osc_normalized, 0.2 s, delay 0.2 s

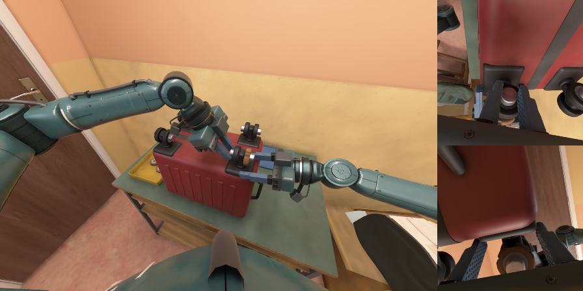R 401 -70 273, 31 92 -24, -95 32 0, 68. L 419 -14 308, 6 -53 -85, 91 -31 26, 21. Base. Head 2 41. Camera 114 3 591, 76 2 -65, 3 -100 0

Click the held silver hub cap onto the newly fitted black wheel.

[0.000, 0.000, 0.000, 0.000, 0.000, 0.000, -0.06, 0.000, 0.000, 0.000, 0.000, 0.000, 0.000, 0.34, 0.000, 0.000, 0.000, 0.000, 0.000]
